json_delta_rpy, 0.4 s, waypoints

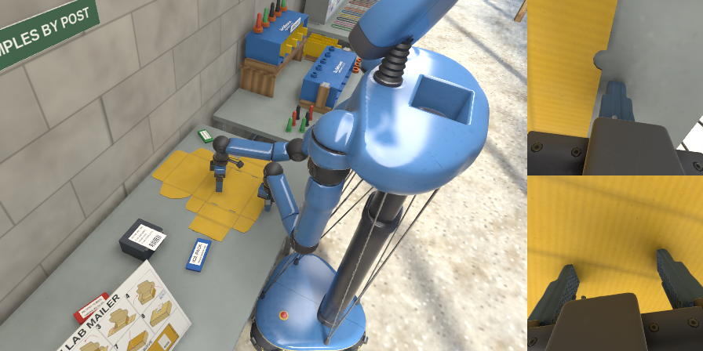R 573 -27 15, 2 1 -100, 49 -87 0, 94. L 311 -7 12, -1 0 -100, -99 -13 1, 0. Base. Camera -38 954 1207, 27 -66 -70, -88 -46 9

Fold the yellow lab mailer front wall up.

{"right": {"position": {"x": -0.7, "y": -0.7, "z": -14.1}, "rotation": {"roll": -0.4, "pitch": -0.2, "yaw": -0.1}}, "left": {"position": {"x": 12.6, "y": 1.4, "z": -3.2}, "rotation": {"roll": -0.1, "pitch": 0.3, "yaw": 0.0}}, "base": {"forward": 0.1, "left": 0.1, "turn_left": 0.0}}
